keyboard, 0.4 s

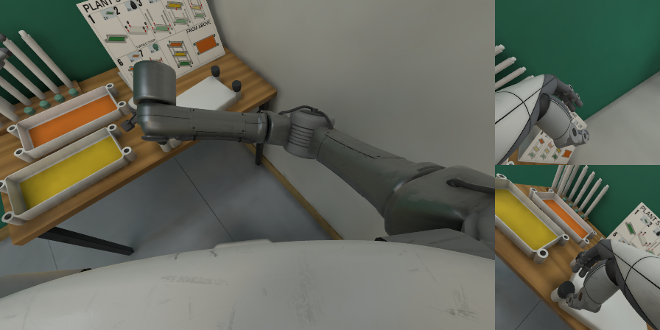R -270 486 384, 0 100 0, -77 0 64, 42, tips 14 22 134, 25 80 135, 7 80 135, -11 43 71. L -503 254 414, 78 -17 60, 62 10 -78, 46, tips 13 -20 134, 26 -82 136, 6 -82 135, -11 -44 71. Base. Head -6 61. Camera 588, 0 88 48, 100 0 0

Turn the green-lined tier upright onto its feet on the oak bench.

R> f5 L> d1 x1
